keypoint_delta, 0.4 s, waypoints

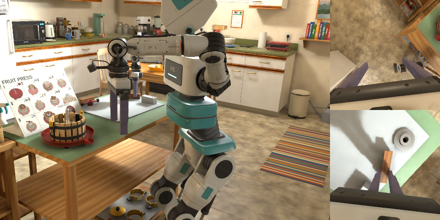R -182 588 2161, 0 100 0, 6 0 100, 25. L -143 386 1033, 0 100 0, -37 0 93, 128. Base. Camera 630, 1 30 95, 100 -4 0

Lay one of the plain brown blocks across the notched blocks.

R443445366507499525495499474 L500500500 B500500500
